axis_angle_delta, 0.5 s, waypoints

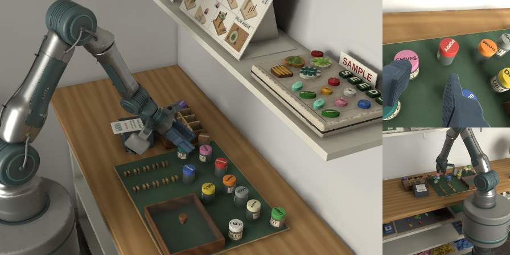R 518 -304 119, 27 -66 -70, -93 -37 -1, 45. Base. Camera -811 -1006 1201, 74 39 -56, 47 -88 1

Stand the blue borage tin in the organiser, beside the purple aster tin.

position: -5.6 -3.6 -0.4; rotation: 0.04 0.05 1.00 1.9; gripper: 4.5
base: 0.0 0.0 0.0
